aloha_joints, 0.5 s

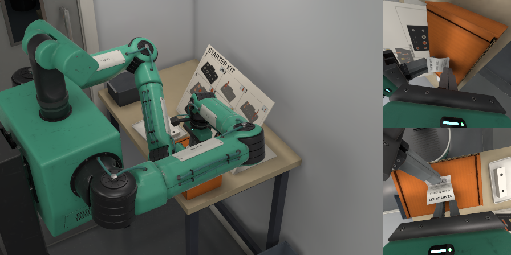R joints 85 0 -108 76 -80 70 77, 536 114 85, -17 5 -98, 7 100 4, 12. L joints 82 13 -122 117 43 -106 31, 476 99 86, 59 44 -68, -77 5 -63, 0. Torso joints 746. Base. Camera -272 -1095 1436, 42 63 -65, 83 -56 0
[1.437, 0.223, -2.123, 2.050, 0.748, -1.857, 0.542, 0.00, 1.480, 0.006, -1.892, 1.333, -1.404, 1.225, 1.345, 0.11, 0.746, 0.000, 0.000, 0.000]

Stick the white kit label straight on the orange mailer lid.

[1.438, 0.225, -2.123, 2.048, 0.754, -1.852, 0.536, 0.00, 1.466, 0.001, -1.903, 1.337, -1.418, 1.208, 1.358, 0.11, 0.745, 0.000, 0.000, 0.000]
